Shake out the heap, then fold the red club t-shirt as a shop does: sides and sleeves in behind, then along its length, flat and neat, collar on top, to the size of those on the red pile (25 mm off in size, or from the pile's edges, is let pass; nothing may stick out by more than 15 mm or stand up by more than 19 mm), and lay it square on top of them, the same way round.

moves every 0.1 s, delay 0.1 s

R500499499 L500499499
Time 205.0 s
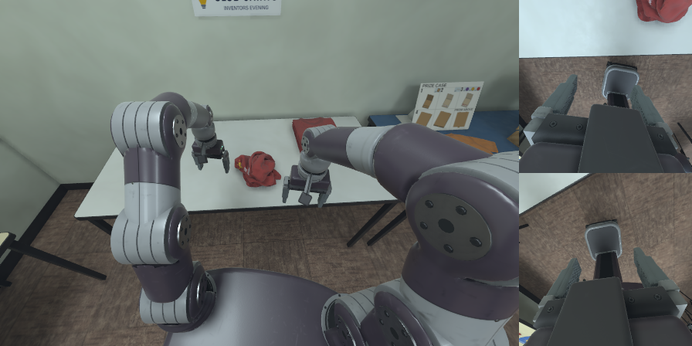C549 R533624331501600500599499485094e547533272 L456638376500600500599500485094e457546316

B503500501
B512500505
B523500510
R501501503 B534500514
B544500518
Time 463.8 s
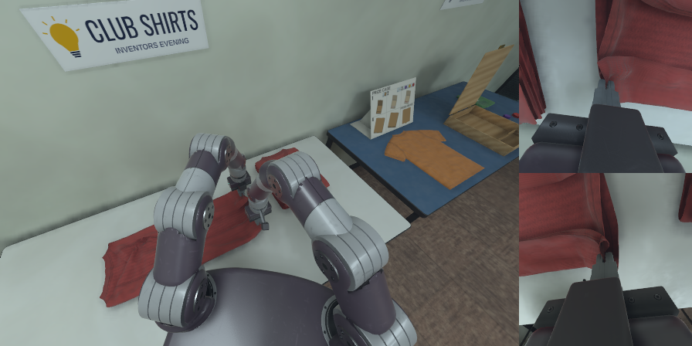C549 R498689347500600501589499545003e517572313 L476690384502600504411503454003e469578338

R484466491 L486467492503500500500
R485467491501500501500 L486467492504500500500
R486467491501500502500 L487467492504500500500
R485466491501500502500 L487466492505500500500
R486466491501500502500 L487467492506500500500
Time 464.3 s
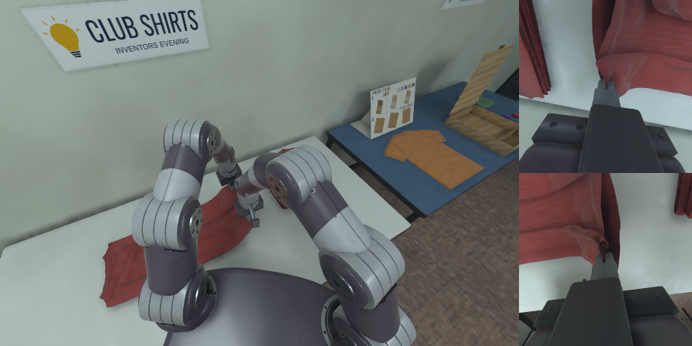C549 R489670342498600504589500545003e517560303 L468672380502599512411508455003e463562328

R486467491502500502500 L487468493506500500500
R486467491503500503500 L487467493507500501500
R485466492503500504500 L487467493508500501500
R485465491503500504500 L487467492509500501500
R486467491503500504500 L488468493509499501500
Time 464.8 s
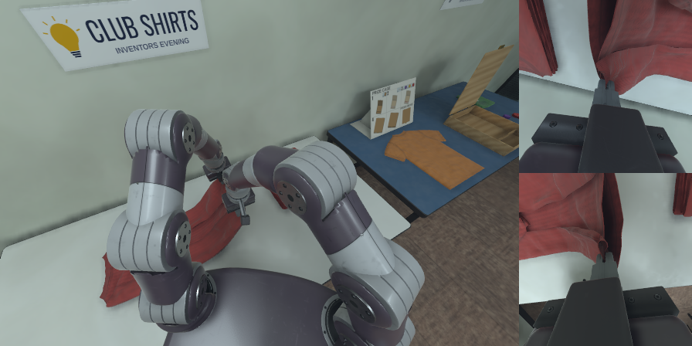C549 R481652338493599510589502545003e520549292 L460654376501596527411513456003e459548313

R488470492503499504500 L489471494509499501500
R490474493503500504500 L491475494508500501500
R491478495503500503500 L493479495506500501500
R493482495502500502500 L494482496505500501500
R496489497501500502500 L497490498
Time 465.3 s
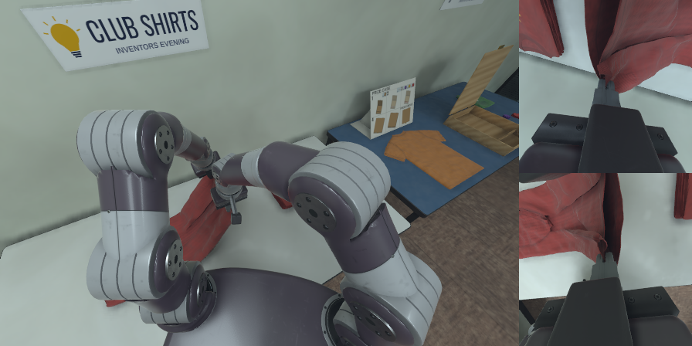C549 R475638335487598515589505546003e523543285 L455641374499592540411518458003e457541300

L500496499
hold
hold
hold
L501499499501500500500
R502499498
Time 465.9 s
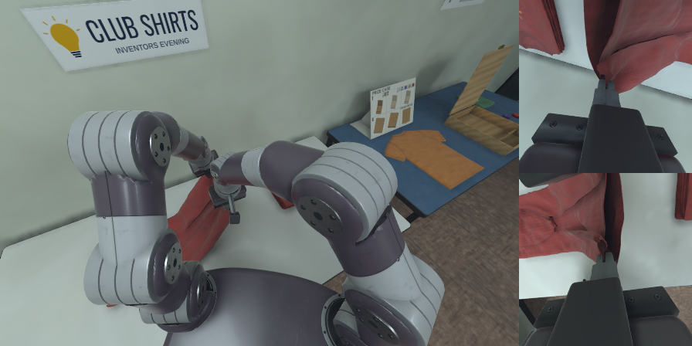C549 R475638335486598515589506546003e523543285 L455641374499591540411518458003e457540300

hold
hold
hold
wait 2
B498503500
B491512500
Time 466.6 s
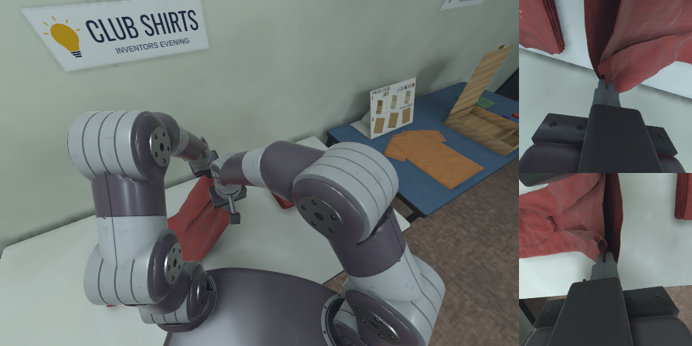C549 R475638335486598515589506546003e523543284 L455641374499591541411518458003e457540299

B482524500
R496499496 B474535499
B470542499
B467545499
B468543499
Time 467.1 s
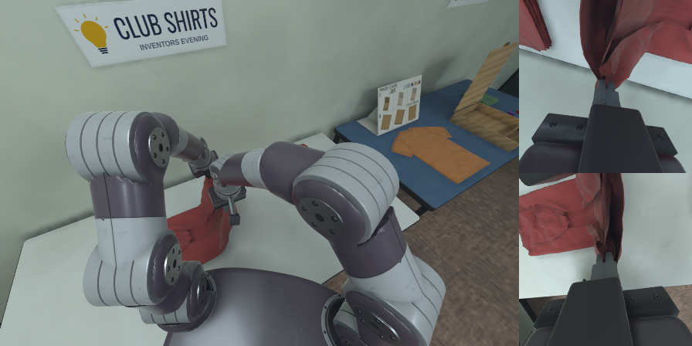C549 R475637335486598516589505546003e524543285 L455641374499591541411518458003e458540299

B473536500
B480527500
B489516500
hold
hold
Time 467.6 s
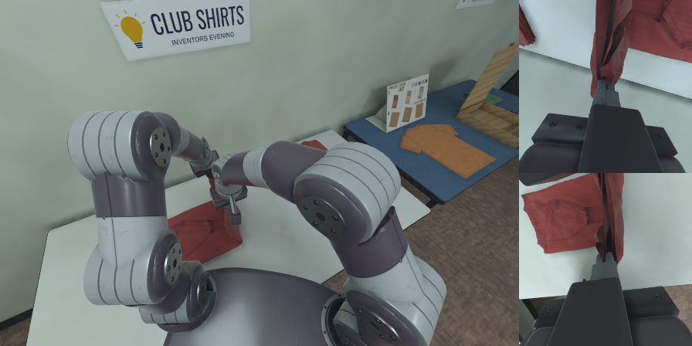C549 R476637335486598516589505546003e526543285 L456640374500591541411519458003e459540300

hold
hold
hold
hold
hold
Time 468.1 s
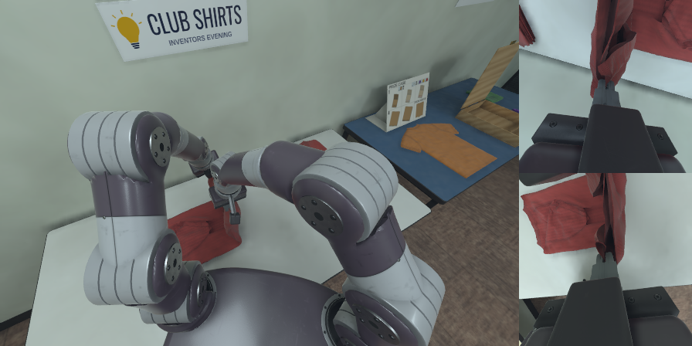C549 R475638335486598515589505546003e524543285 L455641374499591541411518458003e458540300

hold
hold
hold
hold
hold
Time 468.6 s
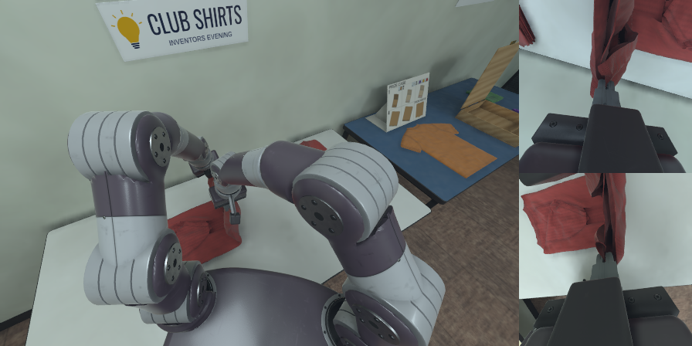C549 R475638335486598515589506546003e524543285 L455641374499591541411518458003e457540300

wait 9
R501499499
R502499500 L502499500 B499501500
R504499500 L504499500 B498502500
R505499500 L505499500 B498504500
R505499501 L505498501 B497505500
